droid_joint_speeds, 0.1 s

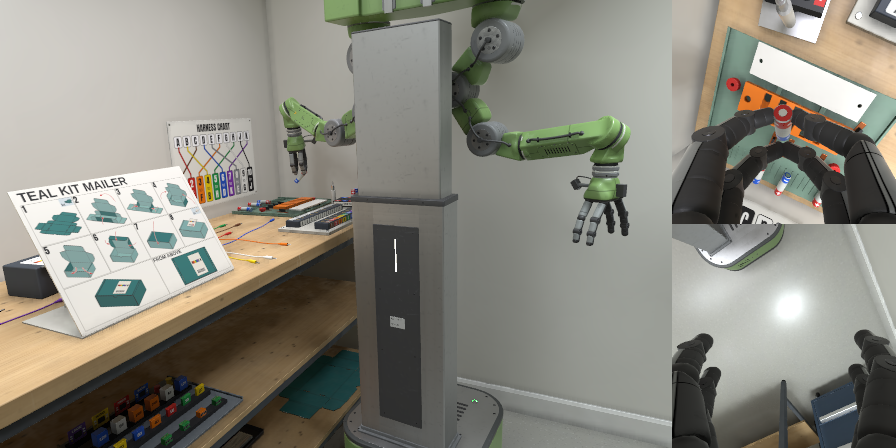R joints 98 -45 67 76 138 121 68, 39 -478 37, 0 0 -100, 89 -46 0, 126, tips 18 -74 147, 18 74 147, -18 74 147, -18 -74 147. L joints 73 -1 58 57 63 -140 10, 254 638 155, 17 4 -99, -88 -44 -17, 11, tips 18 12 146, 18 -15 146, -18 -5 145, -18 4 146. Torso joints 817. Base. Camera -1335 -569 370, 82 54 -22, 54 -84 -5

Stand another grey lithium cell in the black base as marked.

[0.00, 0.00, 0.00, 0.00, 0.00, 0.00, 0.00, 0.00, 0.000, 0.000, 0.000, 0.000, 0.000, 0.000, 0.000, 0.000, 0.000, 0.000, 0.000, 0.000, 0.00, -0.15, 0.74, -0.87, 0.93, -0.57, 0.77, 1.00, 0.000, 0.000, 0.000, 0.000, 0.000, 0.000, 0.000, 0.000, 0.000, 0.000, 0.000, 0.000, 0.000, 0.000, 0.000, 0.00]
